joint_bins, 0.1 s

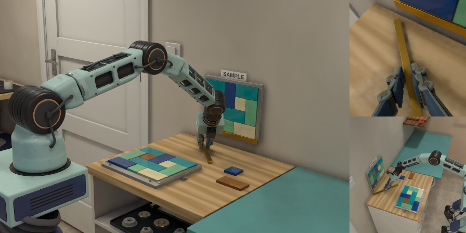R joints 6 69 0 58 -126 -40 -92, 797 68 29, 43 48 -76, 74 -67 0, 15. Torso joints 378. Base. Camera -573 -982 640, 72 63 -28, 66 -75 2

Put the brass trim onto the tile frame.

128 127 128 130 128 128 127 0 128 128 128 128
